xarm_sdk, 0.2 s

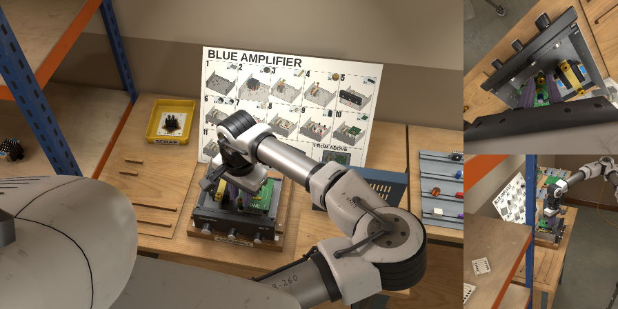R 646 -46 89, 0 1 -100, 40 91 1, 23. Base. Camera 75 -190 961, 61 17 -77, 21 -98 -4
arm.set_servo_cartesian([646.2, -45.6, 88.7, 179.6, -0.1, 156.1])
arm.set_gripper_position(178)
base.move(0.0, 0.0, 0.0)

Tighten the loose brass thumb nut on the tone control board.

arm.set_servo_cartesian([646.7, -45.4, 88.8, 179.9, 0.0, 186.2])
